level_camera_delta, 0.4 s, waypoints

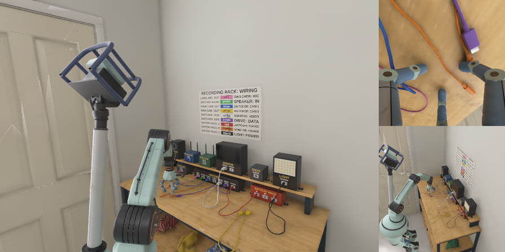R -153 617 1192, 0 100 0, -69 0 -73, 66, tips 0 -39 142, 38 22 143, -35 20 142. Base. Camera 628, -1 15 99, 100 5 0

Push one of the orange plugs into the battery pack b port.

R500490500500500500496t500500500i496498498m501499499
